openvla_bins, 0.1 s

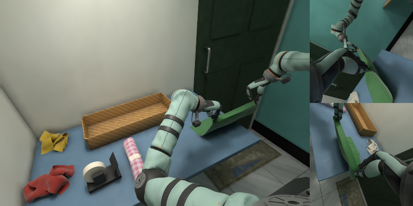R 453 -8 746, 14 91 40, -83 -11 55, 0, tips 13 33 105, 18 41 105, 3 36 104. L 250 59 677, 37 61 71, -87 48 4, 0, tips 12 -35 105, 19 -40 105, 5 -38 105. Base. Camera 1370, -8 -83 -56

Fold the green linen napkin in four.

131 133 125 126 128 126 0 128 128 128 128 128 128 128 128 128 131 133 125 126 129 128 0 128 128 128 128 128 128 128 128 128 128 128 128
